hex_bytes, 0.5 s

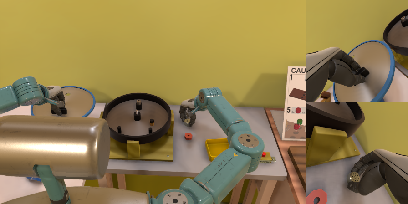R 138 856 950, 0 100 0, -45 0 89, 23, tips 14 27 124, 24 64 125, 7 65 125. L -343 687 826, 1 99 14, -6 14 -99, 8, tips 15 -37 125, 21 -60 127, 4 -60 126. Base. Camera 861, -1 62 78, 100 1 0

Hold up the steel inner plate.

800800800800800800EB280A7F980B8008008007F980380C7DB802801800800800FFF800800800800800800800800800800800800
